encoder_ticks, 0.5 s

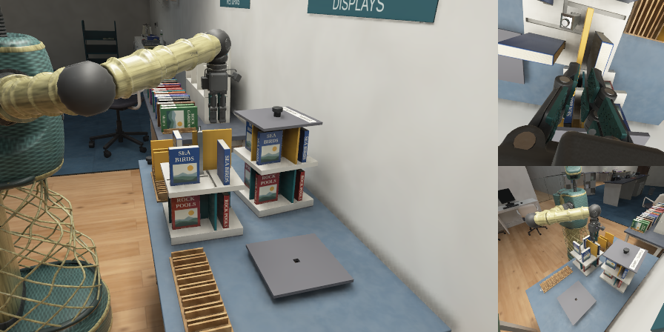R joints 121 66 72 107 -76 -96 -130, 678 -401 380, 2 0 -100, 17 99 1, 15. Torso joints 603. Base. Camera 275 -1562 725, 38 84 -39, 92 -40 4
3421,2794,2871,3262,1188,958,568,15,603,0,0,2048

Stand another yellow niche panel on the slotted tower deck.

3563,2724,2672,3348,1252,1085,1166,21,603,0,0,2048
